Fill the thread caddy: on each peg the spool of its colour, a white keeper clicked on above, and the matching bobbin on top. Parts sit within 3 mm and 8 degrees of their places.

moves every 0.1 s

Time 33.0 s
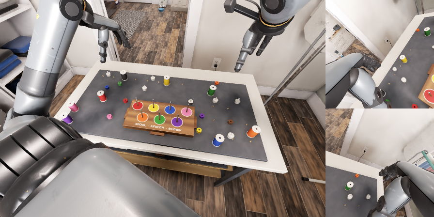C553 R566563347500600500555500584096t517487622i529606624m506607625r482607621e606528255 L459569366499600500445499416096t517513622i529394623m506393625r482393621e406587300

hold
B500500505
B502500517
B503500534
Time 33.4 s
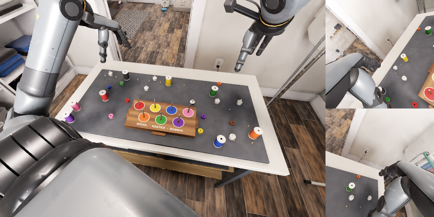C553 R566562347500600501555500584096t517487622i529606624m506607625r482607621e606528254 L459569366499600500445499416096t517513622i529394623m506393625r482393621e406587301

R498500501 L498500501 B504500550
L497501501 B505500562
R497499501 B507500568
L499500499 B507500570
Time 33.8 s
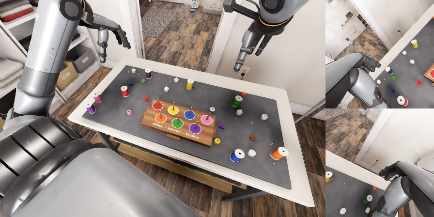C553 R565562347500600500555500584096t517487622i529606624m506607625r482607621e607528252 L458569366499600500445499416096t517513622i529394623m506393625r482393621e408587301

B506500568
B505500562
B505500551
B504500537
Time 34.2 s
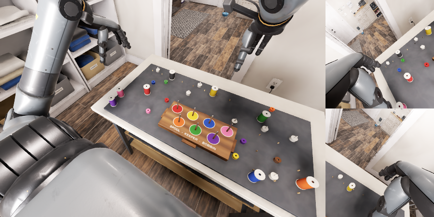C553 R566562347500600500555500584096t517487622i529606624m506607625r482607621e607528254 L458569365500600500445499416096t517513622i529394623m506393625r482393621e407587301

R502500499 B502500520
L503499500
R503500498
hold
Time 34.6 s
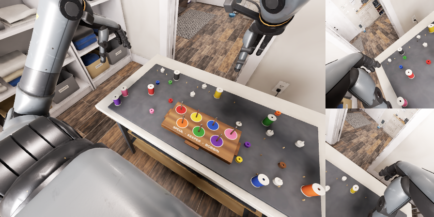C553 R566562347500600500555500584096t517487622i529606624m506607625r482607621e606528256 L459569366499600500445499416096t517513622i529394623m506393625r482393621e406587300

hold
hold
hold
hold
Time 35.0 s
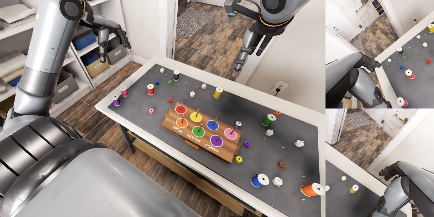C553 R566563347500600500555500584096t517487622i529606624m506607625r482607621e606528255 L459569366499600500445499416096t517513622i529394623m506393625r482393621e406587300

hold
Lr500501500
Lr502518501
Lr504547491
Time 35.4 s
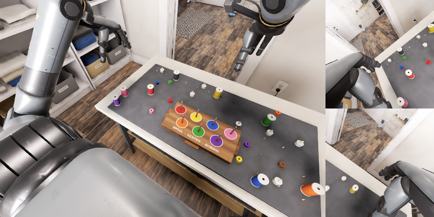C553 R566563347500600500555500584096t517487622i529606624m506607625r482607621e606528255 L459569366499600500445499416096t517513622i529394623m506393625r483403622e406587300

Lr505563462
Lr503547446
hold
hold
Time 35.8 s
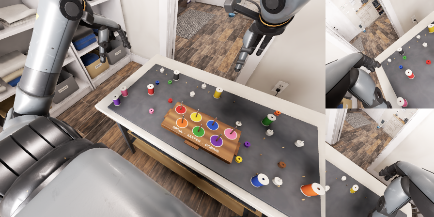C553 R566563347500600500555500584096t517487622i529606624m506607625r482607621e606528255 L459569366499600500445499416096t517513622i529394623m506393625r487460572e406587300

Lr500500494
hold
Rr500499500
Rr502482501
Rr504452490
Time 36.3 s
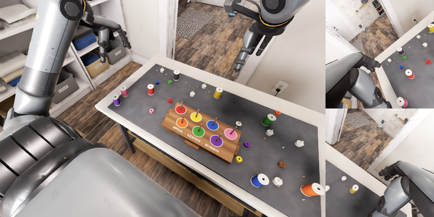C553 R566563347500600500555500584096t517487622i529606624m506607625r482603622e606528255 L459569366499600500445499416096t517513622i529394623m506393625r487460567e406587300

Rr505437462
Rr503455450
Rr501481461
Rr500497479
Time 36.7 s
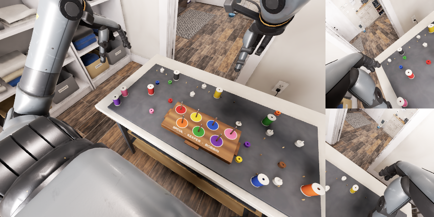C553 R566563347500600500555500584096t517487622i529606624m506607625r487541580e606528255 L459569366499600500445499416096t517513622i529394623m506393625r487460567e406587300

Rr500500492
Rr500500495
R500497500 L500497500
R500492500e500492500 L500492500e500492500
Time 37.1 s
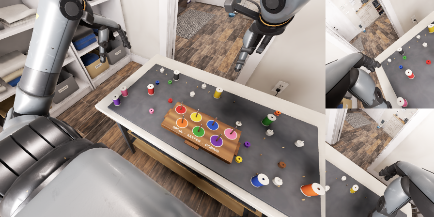C553 R566562347500600500555500584096t517487622i529606624m506607625r487541567e606528255 L459569366499600500445499416096t517513622i529394623m506393625r487460567e406586300

R500486500e500485500 L500486500e500486499
R500481499e500481500 L500481499e500481499
R500477499e500479500 L500477499e500478501
R500474500e499477500 L500473500e500476503
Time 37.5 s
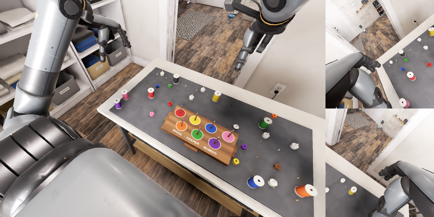C553 R566562347500600500555500584096t517487622i529606624m506607625r487540567e606528255 L459568366499600500445499416096t517513622i529394623m506393625r487460567e406586300

R500476500e500478500 L500476500e500478502
R500479500e500479500 L500479500e500479500
R501480500e500479500 L500480500e500480499
R501480500e500479500 L500479500e500479499
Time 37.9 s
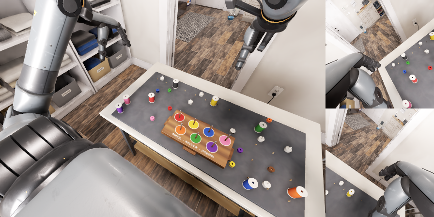C553 R566561347500600500555500584096t517487622i529606624m506607625r487540567e606528255 L459567366499600500445499416096t517513622i529394623m506393625r487460567e406586301

R500478499e500478500 L500478499e500478500
R500477499e500478500 L500478499e500478500
R500478500e500479500 L500478500e500479500
R500479500e500479500 L500479500e500479500
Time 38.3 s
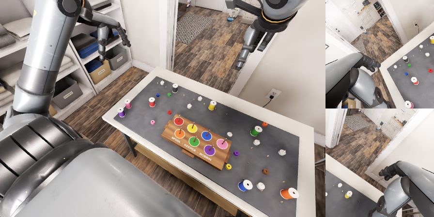C553 R566561347500600500555500584096t517487622i529606624m506607625r487540567e606528255 L459567366499600500445499416096t517513622i529394623m506393625r487460567e406586301

R500480500e500479500 L500480500e500480500
R500480500e500480500 L500480500e500480500
R500480500e500480500 L500479500e500479500
R500480500e500479500 L500479500e500479499
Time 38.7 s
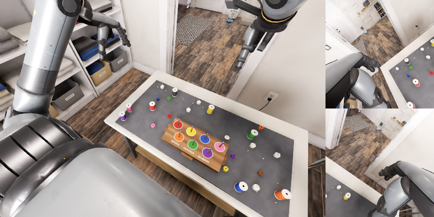C553 R566561347500600500555500584096t517487622i529606624m506607625r487540567e606528255 L458567366499600500445499416096t517513622i529394623m506393625r487460567e406586301

R500480499e500479500 L500480499e500480499
R500481499e501480500 L500482499e500481498
R500487500e501484500 L500487500e500485496
R500493500e501490500 L500493500e500491497
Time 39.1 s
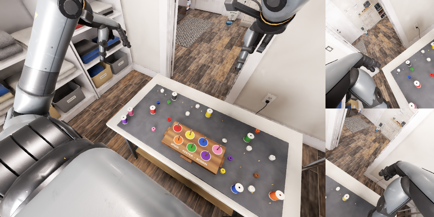C553 R566562347500600500555500584096t517487622i529606623m506607625r487540567e606528255 L458569366499600500445499416096t517513622i529394623m506393625r487460567e406587300

hold
hold
hold
hold
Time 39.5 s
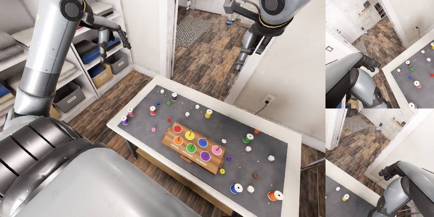C553 R566563347500600500555500584096t517487622i529606623m506607625r487540567e606528255 L458569365499600500445499416096t517513622i529394623m506393625r487460567e406587299

hold
R499499500
R495502500500500503500
R488506501501500508500
R480509501501501515500e503508499
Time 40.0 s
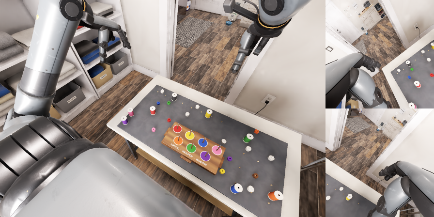C553 R563564347495600501555502584096t517487622i529606623m506607625r487540567e607530256 L458569366499600500445499416096t517513622i529394623m506393625r487460567e406587300

R472510500501502521500e503511500
R464510500501504527500e504517500
R456508499501506533500e504522501
R451502498499508540500e506525498
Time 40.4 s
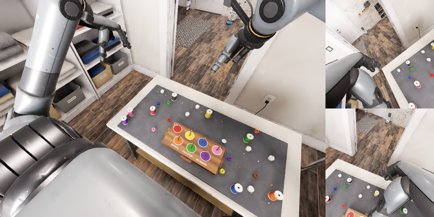C553 R546568347457590503555523581096t517487622i529606623m506607625r487540567e608536256 L458569366499600500445499416096t517513622i529394623m506393625r487460567e406587300

R449494497496511546500e505527498
R451485497492514552500e505532497
R458474499488517557500e504535496
R470464503483521562500e504537493
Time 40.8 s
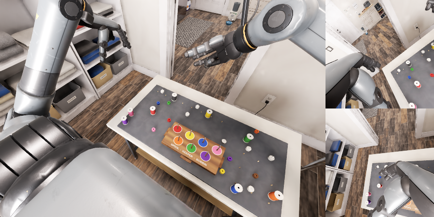C553 R524560346408538511535567565096t517487622i529606623m506607625r487540567e610549255 L458569366499600500445499416096t517513622i529394623m506393625r487460567e406587300

R485457508477523566500e502540492
R503454516474523568500e501540490
R520457524474524567500e499537490
R535465529473524565500e496535491
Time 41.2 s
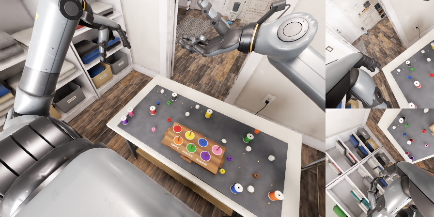C553 R522541353415465539479591536096t517487622i529606623m506607625r487540567e610564251 L458569366499600500445499416096t517513622i529394623m506393625r487460567e406587300

R549476531472523566500e494535491
R561492530471523567500
R569510528469522569500
R573529524469521570500
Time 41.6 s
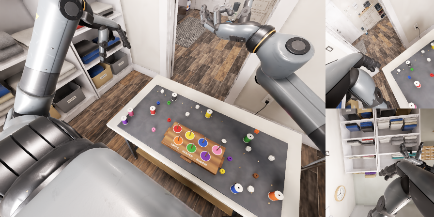C553 R552533369500447585410536523096t517487622i529606623m506607625r487540567e608578247 L458569366499600500445499416096t517513622i529394623m506393625r487460567e406587300

R571547517470521568500
R565562509471521566500
R557573501472522564500e489527486
R547582492473523562500e489525485
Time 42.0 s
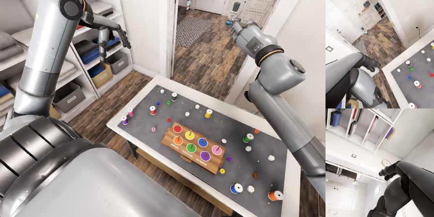C553 R581561374549516586423462551096t517487622i529606623m506607625r487540567e603591241 L458569366499600500445499416096t517513622i529394623m506393625r487460567e406587300

R535584484475524558500e488524485
R525583477476524552500e488522486
R531576469476524543500e489520484
R544570459476523532500e490520480
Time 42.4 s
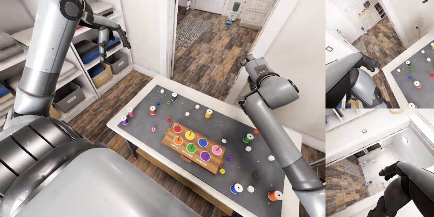C553 R595598364536578551485450586096t517487622i529606623m506607625r487540567e599600235 L458569365499600500445499416096t517513622i529394623m506393625r487460567e406587300

R549564452476520525500e492518477
R541557450478516521500e492515479
R530549453481513518500e493513481
R519540459484509515500e494510485 L500500500
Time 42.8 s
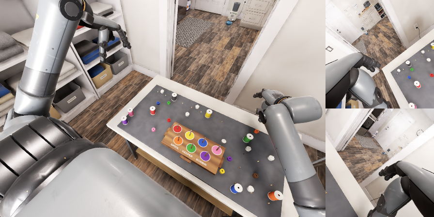C553 R612624342514598516520481596096t517487622i529606623m506607625r487540567e595607225 L458569366499600500445499416096t517513622i529394623m506393625r487460567e406587300

R512530466487506512500e495508488
R507521474490504509500e496505491
R504512483494503505500e497503495
R502505492497502502500
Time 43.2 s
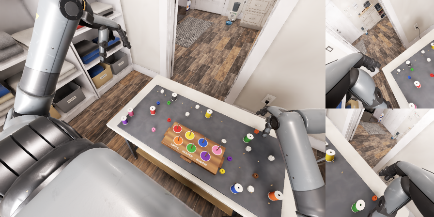C553 R615634330501600501528499596096t517487622i529606623m506607625r487540567e593610221 L459569366499600500445499416096t517513622i529394623m506393625r487460567e406587300

hold
hold
hold
R500500500
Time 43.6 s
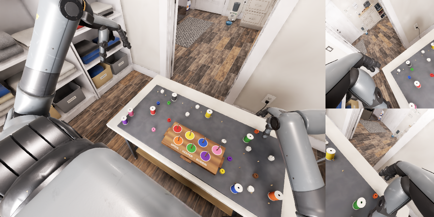C553 R615635329500600500529500596096t517487622i529606623m506607625r487540567e593610220 L459569366499600500445499416096t517513622i529394623m506393625r487460567e406587300

R501505500t500505502i499495501m500494500 L506501501t500495502i499505501m500506500e496496499
R501514499t500511502i499489501m500489500 L515505503501501499500t500489502i499511501m500511500e493490498
R501525499500500501500t500511502i499489501m500488500 L526511506t500489502i499511501m500512500e493489500
R502535499500501501500t500510500i499488500m500488500 L535519508500502500500t500490500i499512500m500512500
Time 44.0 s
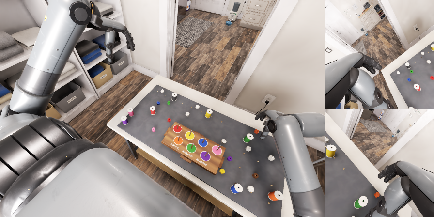C553 R616641329500600500529500596084t517496624i528596625m506597625r487540567e592611220 L465572367500600500445500417084t517504624i528404625m506403625r487460567e404583300

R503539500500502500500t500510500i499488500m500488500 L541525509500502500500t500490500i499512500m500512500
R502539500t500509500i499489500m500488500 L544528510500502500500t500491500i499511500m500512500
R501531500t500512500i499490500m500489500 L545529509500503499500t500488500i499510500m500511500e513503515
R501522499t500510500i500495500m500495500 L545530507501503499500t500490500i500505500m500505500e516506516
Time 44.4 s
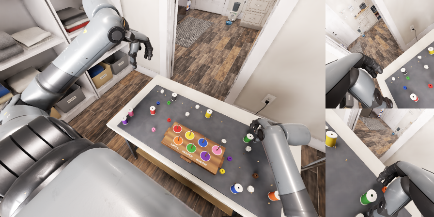C553 R616655329500600500531501595062t517506624i527584625m506585625r487540567e589613219 L480581371499600499442499418062t517494624i527416625m506415625r487460567e407581305

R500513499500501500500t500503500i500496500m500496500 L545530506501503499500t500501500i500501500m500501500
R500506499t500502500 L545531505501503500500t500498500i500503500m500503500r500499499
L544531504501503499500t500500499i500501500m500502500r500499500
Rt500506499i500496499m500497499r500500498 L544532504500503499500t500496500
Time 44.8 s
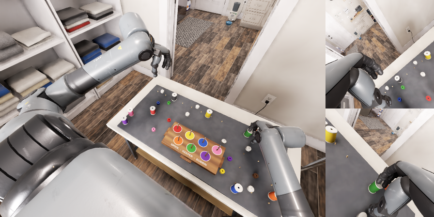C553 R617660329500600500532500595050t517512624i526579625m506580625r487540567e588614219 L500594374499600500439499421052t517489624i527421625m506420625r487460566e414583313

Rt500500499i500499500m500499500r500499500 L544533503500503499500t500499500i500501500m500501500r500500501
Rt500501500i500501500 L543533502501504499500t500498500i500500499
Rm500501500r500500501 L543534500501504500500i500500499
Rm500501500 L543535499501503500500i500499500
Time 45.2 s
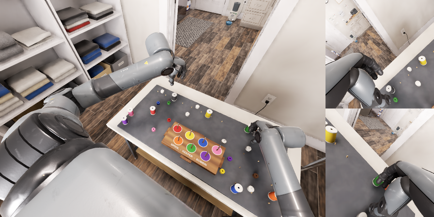C553 R617660329500600500532500595048t517514624i526578625m506578625r487540567e588614219 L520611375499600500434499425048t517486624i526421624m506421625r487460567e426588319

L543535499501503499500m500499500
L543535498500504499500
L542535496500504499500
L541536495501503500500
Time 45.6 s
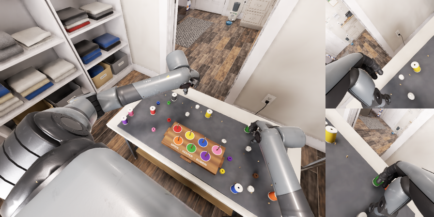C553 R617660329500600500532500595048t517515624i526579625m506579624r487540567e588614219 L536624375500600500431499428048t517485624i527420625m506421625r487460567e440595321

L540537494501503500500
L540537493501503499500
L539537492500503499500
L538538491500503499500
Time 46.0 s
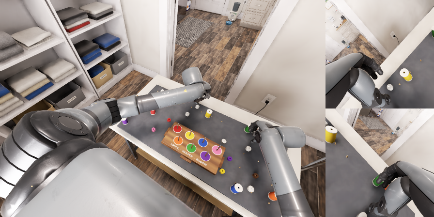C553 R617660329500600500532500595048t517515624i526579625m506579624r487540567e588614219 L555642372500600500428499431048t517485623i527420625m506421625r487460567e455600320

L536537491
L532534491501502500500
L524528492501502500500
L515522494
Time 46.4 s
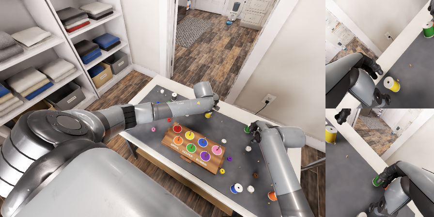C553 R616660329500600500532500595048t517515624i526579625m506579624r487540567e588614219 L568657369499600500426500433048t517485623i527420625m506421625r487460567e467603317

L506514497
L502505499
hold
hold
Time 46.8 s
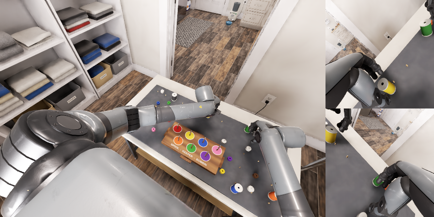C553 R617660329500600500532500595048t517515624i526579625m506579624r487540567e588614219 L570660368500600500425500433048t517485623i527420625m506421625r487460567e470604315

L500500500
R502497503 L501502501t500498500i500501500m500501500
R504492509 L502505504t500494500i500503500m500503500r500500498
R508491517 L503509504t500499500i500501500m500501500r500501500
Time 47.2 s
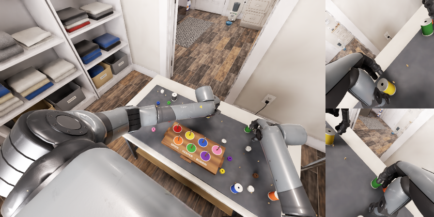C553 R618658332500600500532500595048t517515624i526579625m506579624r487540567e589613221 L571662369500600500425500433044t517482624i526422625m506422625r487460566e471604316

R512493526 L502513503t500495500i500503500m500503500r500500499
R514497529 L501513502t500502500i500501500m500500499r500500501
R513501527 L500509501i500501500m500499500
R510505520 L500505500i500499500m500499500
